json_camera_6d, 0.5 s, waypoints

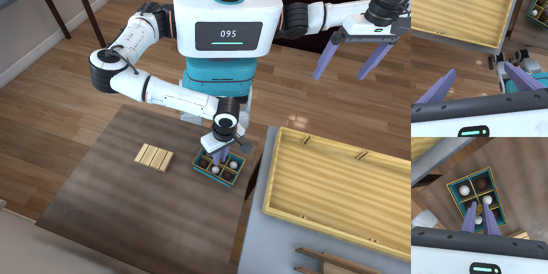R 48 80 756, -2 55 84, -85 43 -31, 16. L 403 -189 645, -2 55 84, -100 2 -4, 128. Base. Camera 735, 2 -55 -84
{"right": {"position": [0.048, 0.080, 0.756], "rotation": [0.526, 0.718, -0.455, -0.850, 0.429, -0.306], "gripper": 0.016}, "left": {"position": [0.403, -0.189, 0.645], "rotation": [0.042, 0.836, -0.547, -0.999, 0.022, -0.044], "gripper": 0.128}, "base": [0.000, 0.000, 0.000]}

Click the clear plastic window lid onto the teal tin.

{"right": {"position": [0.049, 0.080, 0.756], "rotation": [0.526, 0.717, -0.456, -0.850, 0.429, -0.306], "gripper": 0.000}, "left": {"position": [0.404, -0.189, 0.645], "rotation": [0.043, 0.836, -0.547, -0.999, 0.022, -0.044], "gripper": 0.128}, "base": [0.000, 0.000, 0.000]}
